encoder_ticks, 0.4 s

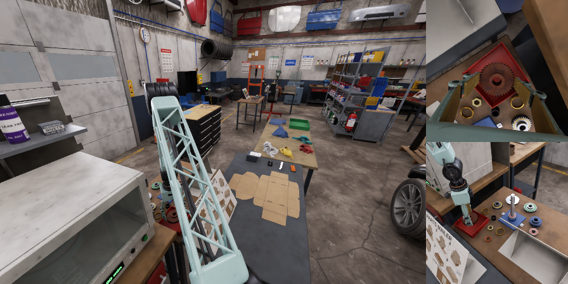R joints 42 57 110 0 13 -3, 561 -481 84, 0 0 -100, 64 77 0, 105. Torso joints 288. Camera 17 125 989, 36 -83 -43, -92 -40 0
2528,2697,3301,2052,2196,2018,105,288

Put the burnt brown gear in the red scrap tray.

2527,2703,3300,2052,2191,2018,93,288
